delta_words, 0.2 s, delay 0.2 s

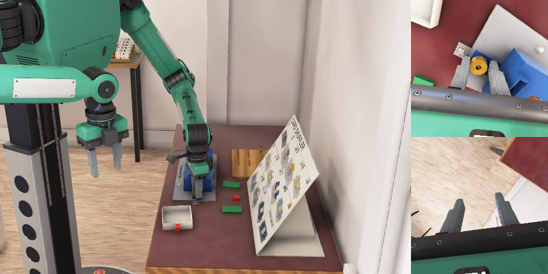R -234 572 1092, 1 100 1, 79 -1 62, 50. L -25 874 1503, 0 100 0, -30 0 95, 31. Base. Camera 902, 0 41 91, 100 0 0

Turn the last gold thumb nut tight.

R right 0 L right 0 ccw 10 close 18 B500500500
